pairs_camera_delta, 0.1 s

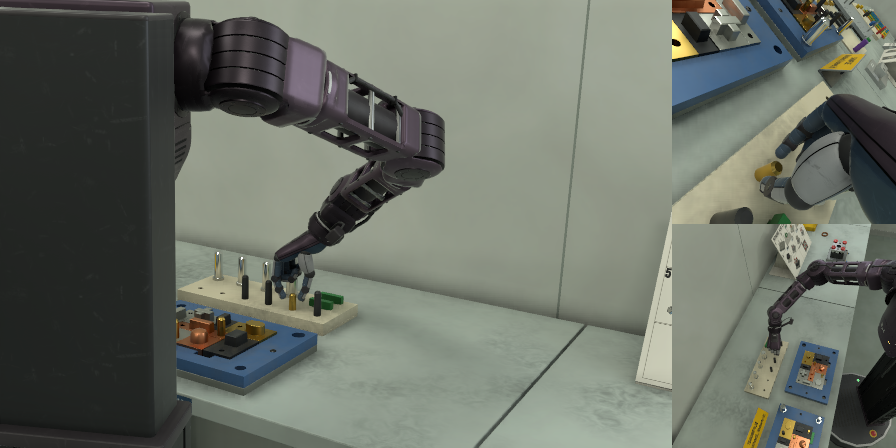R -75 120 1544, -3 97 25, -97 -9 24, 10, tips 13 23 104, 13 56 105, 5 37 62, -8 34 55, -18 33 50. Base. Camera 1371, 3 -97 -25

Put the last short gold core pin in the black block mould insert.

position x=+1 y=+2 z=+1 rotation rx=+0.0 ry=+0.1 rz=+0.0 grip=-1 thumb thumb_x=+0 thumb_y=+1 thumb_z=+0 index index_x=-1 index_y=-1 index_z=+0 middle middle_x=+0 middle_y=+0 middle_z=-1 ring ring_x=+0 ring_y=+0 ring_z=+0 little little_x=+1 little_y=+0 little_z=+0 | base forward=+0 left=+0 turn_left=+0.0
